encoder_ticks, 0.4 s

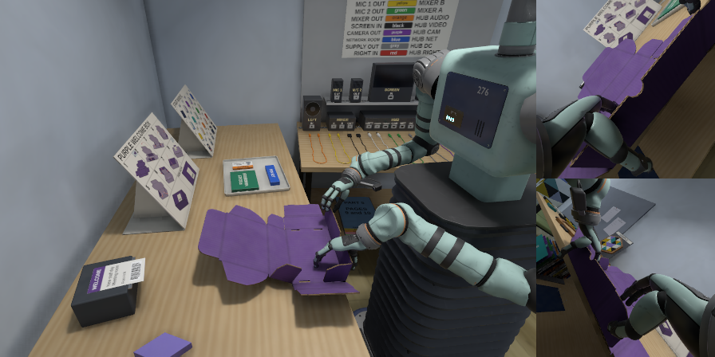R joints -19 21 -20 121 50 -28 -27, 341 -125 53, 46 32 -83, 68 47 56, 37, tips 12 14 104, 18 64 105, 3 64 105. L joints 6 16 -42 112 8 -78 62, 378 66 8, 13 -2 -99, -98 18 -13, 81, tips 13 5 103, 18 -89 104, 4 -89 105. Torso joints 297. Base. Camera 601 625 590, -8 -87 -48, -100 10 -2
1830,2288,1823,3422,2620,1733,1746,37,12,14,104,18,64,105,3,64,105,2112,2231,1574,3320,2138,1161,2750,81,13,5,103,18,-89,104,4,-89,105,297,0,0,2048

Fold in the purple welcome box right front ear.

2027,2350,1816,3357,2741,1452,1878,37,12,14,104,18,63,106,3,64,105,2114,2229,1576,3313,2153,1155,2747,67,13,5,103,18,-89,104,4,-77,107,297,0,0,2048
